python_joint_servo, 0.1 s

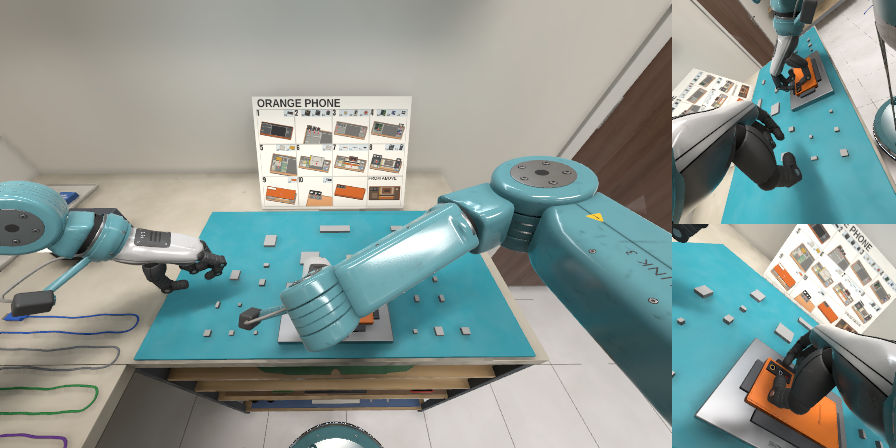R joints 96 5 -104 121 45 -96 124, 384 45 33, 1 9 -100, 100 -4 0, 9, tips 17 30 107, 18 63 108, 6 43 69. L joints 124 82 -120 132 101 -48 -21, 382 246 95, 0 0 -100, -43 90 0, 14, tips 17 -27 106, 18 -67 108, 6 -43 74. Torso joints 260. Base. Head 0 46. Camera 168 0 466, 70 0 -72, 0 -100 0
right.servo_j([1.671, 0.081, -1.817, 2.116, 0.787, -1.673, 2.158])
right.gripper.move(0.009)
right.move_thumb(0.017, 0.030, 0.107)
right.move_index(0.018, 0.063, 0.108)
right.move_middle(0.006, 0.043, 0.069)
left.servo_j([2.164, 1.431, -2.094, 2.296, 1.765, -0.842, -0.368])
left.gripper.move(0.014)
left.move_thumb(0.017, -0.027, 0.106)
left.move_index(0.018, -0.067, 0.108)
left.move_middle(0.006, -0.043, 0.074)
torso.move(0.260)
base.move(0.000, 0.000, 0.000)
head.move(0.000, 0.800)

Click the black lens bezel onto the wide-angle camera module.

right.move_thumb(0.017, 0.029, 0.107)
right.move_index(0.017, 0.064, 0.108)
right.move_middle(0.006, 0.043, 0.073)
left.move_middle(0.006, -0.043, 0.075)
